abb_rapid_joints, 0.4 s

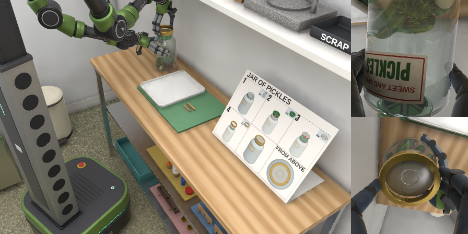R joints -13 21 84 -10 -66 -165, 654 -109 222, 0 0 -100, -100 3 0, 84, tips 0 -50 145, 12 50 146, -12 50 146. L joints -33 16 52 -92 -32 -2, 650 -105 123, 68 -61 -40, 67 74 0, 115, tips 0 66 146, 12 -66 147, -12 -66 147. Torso joints 767. Base. Camera -541 -1151 934, 60 49 -63, 63 -78 -1
T_ROB_R: MoveAbsJ [-12.8,21.5,83.7,-10.0,-66.1,-164.7], vmax, fine, tool0;
T_ROB_R: g_MoveTo 83.6;
T_ROB_R: Set_thumb [0.0,-50.4,145.1];
T_ROB_R: Set_index [11.5,50.2,146.4];
T_ROB_R: Set_middle [-11.5,50.3,146.4];
T_ROB_L: MoveAbsJ [-33.2,15.8,51.9,-91.6,-31.9,-2.3], vmax, fine, tool0;
T_ROB_L: g_MoveTo 114.6;
T_ROB_L: Set_thumb [0.0,65.7,146.5];
T_ROB_L: Set_index [11.5,-65.7,147.2];
T_ROB_L: Set_middle [-11.5,-66.3,147.4];
Set_torso [767.2];
Set_base [0.0,0.0,0.0];

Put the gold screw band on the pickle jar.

T_ROB_R: MoveAbsJ [-12.7,21.2,81.9,-10.1,-64.1,-164.3], vmax, fine, tool0;
T_ROB_R: g_MoveTo 69.1;
T_ROB_R: Set_thumb [0.0,-31.8,144.2];
T_ROB_R: Set_index [11.5,34.6,146.3];
T_ROB_R: Set_middle [-11.5,33.7,146.3];
T_ROB_L: MoveAbsJ [-33.3,15.9,51.7,-91.7,-32.0,-2.2], vmax, fine, tool0;
T_ROB_L: g_MoveTo 99.8;
T_ROB_L: Set_thumb [0.0,50.6,149.8];
T_ROB_L: Set_index [11.5,-52.7,150.2];
T_ROB_L: Set_middle [-11.5,-53.0,150.1];
Set_base [0.1,-0.1,0.0];
